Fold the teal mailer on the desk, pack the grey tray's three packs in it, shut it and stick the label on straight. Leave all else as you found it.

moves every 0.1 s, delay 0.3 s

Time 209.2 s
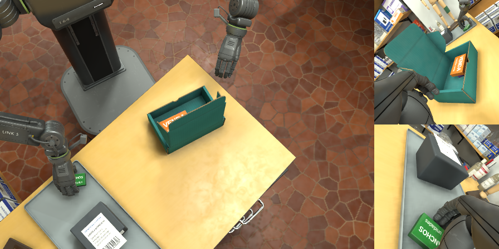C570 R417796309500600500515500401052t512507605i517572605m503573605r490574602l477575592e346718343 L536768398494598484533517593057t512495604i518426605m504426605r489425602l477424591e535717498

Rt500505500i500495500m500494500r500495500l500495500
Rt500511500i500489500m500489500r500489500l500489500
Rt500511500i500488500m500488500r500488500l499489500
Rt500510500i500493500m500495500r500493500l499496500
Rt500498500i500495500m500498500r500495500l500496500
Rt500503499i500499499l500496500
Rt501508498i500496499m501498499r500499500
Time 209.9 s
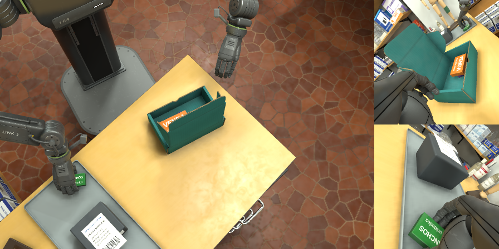C570 R417796309500600500515500401039t512513605i517565605m503565605r490565602l477565592e346718343 L536768398494598484533517593057t512495604i518426605m504426605r489425602l477424591e535717498

Rt501514498i500496499m501497499r500499500
hold
Rt500512498i500493499m500496499r500498499l500498500
hold
hold
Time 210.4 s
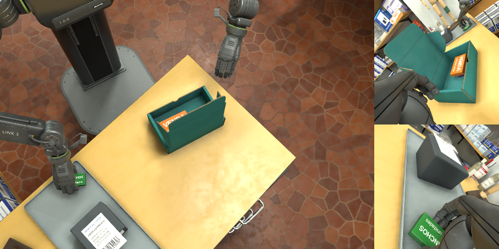C570 R417796309500600500515500401036t513514604i517563605m504563605r490563603l477561592e346718343 L536768398494598484533517593057t512495604i518426605m504426605r489425602l477424591e535717498

hold
R499485500
R499469500
R499451501
R501442502500499500500e489476505
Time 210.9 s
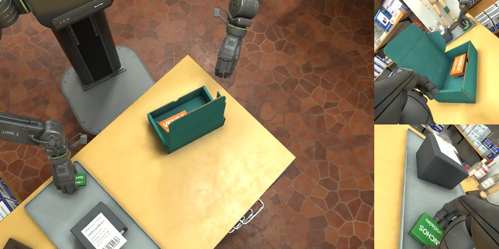C570 R417796309500600500515500401035t513515604i518563605m503563605r490562602l477559592e346718343 L536768398494598484533517593057t512495604i518426605m504426605r489425602l477424591e535717498

R507445509500495500500e492477504
R514454518500489500500e496480503
R522472527500483500500
R526487533500479500500
R529497536500478499500
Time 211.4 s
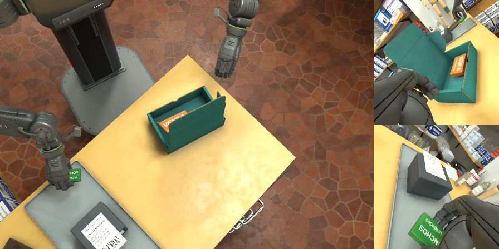C570 R418778310500600500517500401035t513515604i518563605m503563605r490562602l477559592e342711345 L536768398494598484533517593057t512495604i518426605m504426605r489425602l477424591e535717498

R530501537500477499500t499512498r500499500
R530502537500477499500
R530502537499476499500e518497494
R529501537499477499500
R529501537500477499500
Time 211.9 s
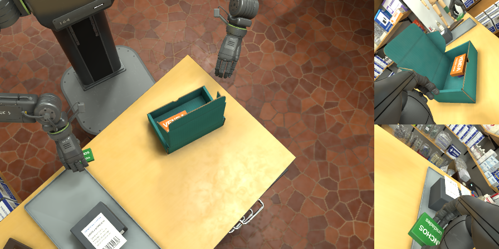C570 R428771321500600499541499409035t513515604i518563605m503563605r490562602l477559592e344708344 L536768398494598484533517593057t512495604i518426605m504426605r489425602l477424591e535717498

R529501537500477499500
R530502536500477499500
R530502536500476499500
R530502537500476499500e530497495
R531502538500477499500
